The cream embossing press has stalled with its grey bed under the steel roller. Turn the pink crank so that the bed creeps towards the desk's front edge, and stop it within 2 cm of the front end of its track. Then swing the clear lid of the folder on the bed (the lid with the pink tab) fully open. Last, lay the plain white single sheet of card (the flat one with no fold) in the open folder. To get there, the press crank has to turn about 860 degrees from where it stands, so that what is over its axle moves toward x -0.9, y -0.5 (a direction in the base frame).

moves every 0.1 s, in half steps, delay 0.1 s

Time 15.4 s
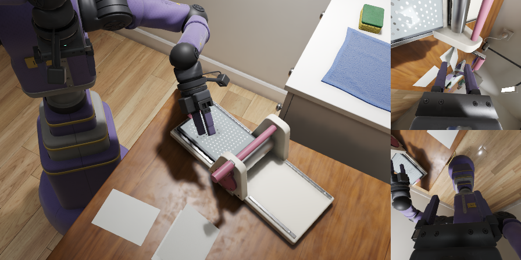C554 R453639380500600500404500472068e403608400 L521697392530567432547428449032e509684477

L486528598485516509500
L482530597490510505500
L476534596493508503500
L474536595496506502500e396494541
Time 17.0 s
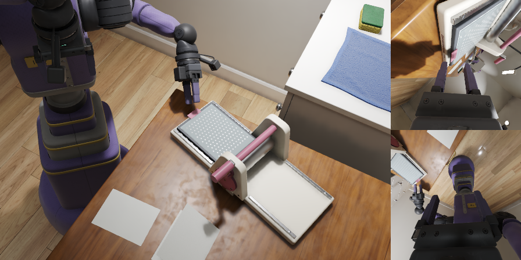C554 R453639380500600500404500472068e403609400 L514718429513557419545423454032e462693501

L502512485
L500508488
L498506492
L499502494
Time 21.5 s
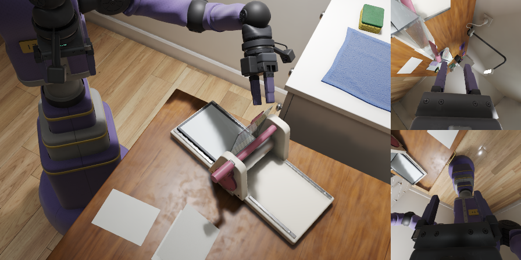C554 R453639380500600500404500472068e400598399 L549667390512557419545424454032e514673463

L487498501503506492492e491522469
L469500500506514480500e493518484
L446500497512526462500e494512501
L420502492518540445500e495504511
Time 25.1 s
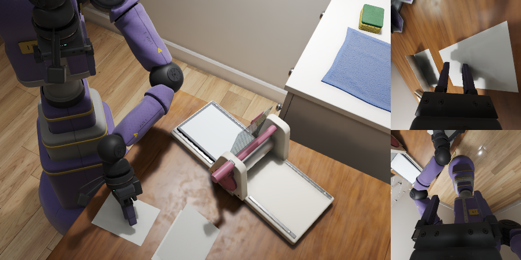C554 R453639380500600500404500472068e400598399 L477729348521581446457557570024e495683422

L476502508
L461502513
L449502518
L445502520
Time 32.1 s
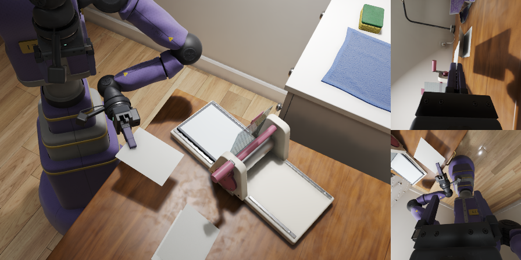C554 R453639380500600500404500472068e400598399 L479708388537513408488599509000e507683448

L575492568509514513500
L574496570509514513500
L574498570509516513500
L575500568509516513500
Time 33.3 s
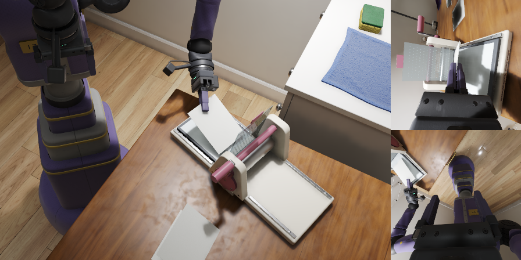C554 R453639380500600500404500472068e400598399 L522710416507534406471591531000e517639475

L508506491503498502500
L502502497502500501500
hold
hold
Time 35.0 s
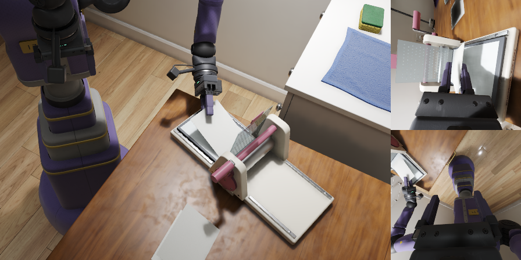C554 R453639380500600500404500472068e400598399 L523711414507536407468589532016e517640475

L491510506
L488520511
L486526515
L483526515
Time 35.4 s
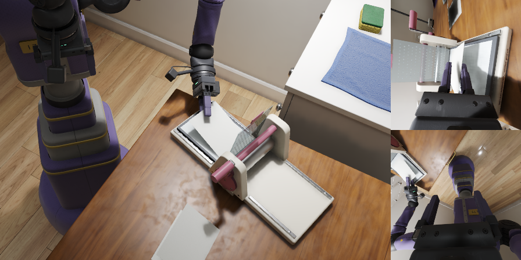C554 R453639380500600500404500472068e400598399 L521715416507536407469589532016e518644474

L482520517
L481512519
L479504518
L478496519
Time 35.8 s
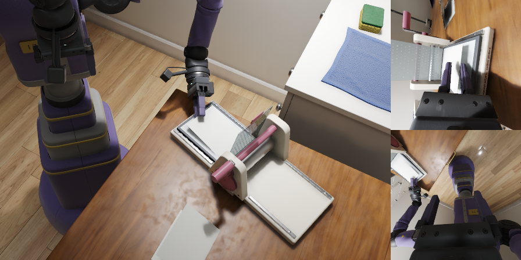C554 R453639380500600500404500472068e400598399 L518718419507536407468589532016e518646473

L475490525
L474476531
L474456538
L479440546
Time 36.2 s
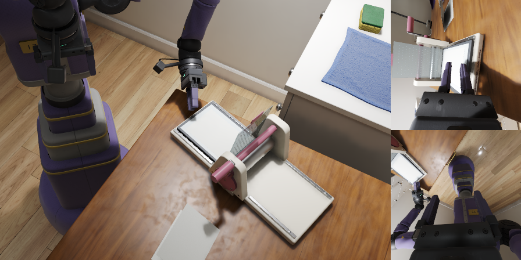C554 R453639380500600500404500472068e400598399 L513715425507537407469589533016e517643474

L487426551
L492428547e475428517
L494442536
L497464524
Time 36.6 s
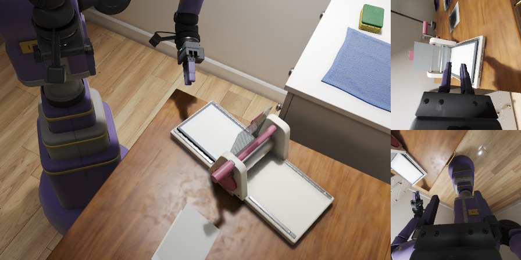C554 R453639380500600500404500472068e400598399 L511700435508537407469589533016e513629478

L498484511
hold
hold
hold
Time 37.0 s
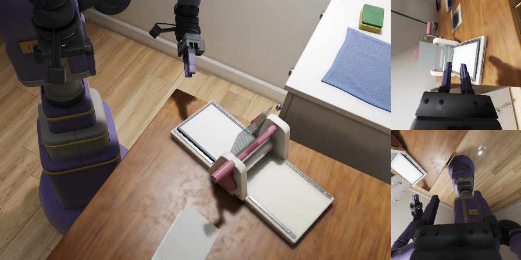C554 R453639380500600500404500472068e400599399 L511697437507536407468589533016e511624478

hold
hold
hold
hold
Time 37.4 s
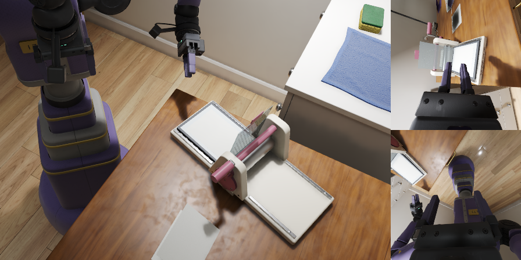C554 R453639380500600500404500472068e400599399 L511697437507536407469589532016e511624478

hold
hold
hold
hold
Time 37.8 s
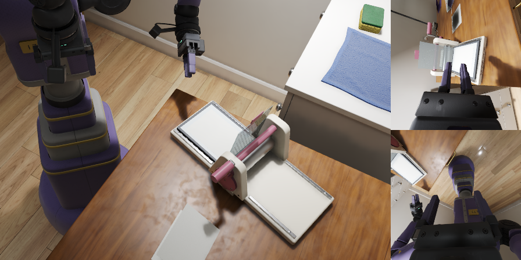C554 R453639380500600500404500472068e400599399 L511697437507536407469589532016e511624478

done
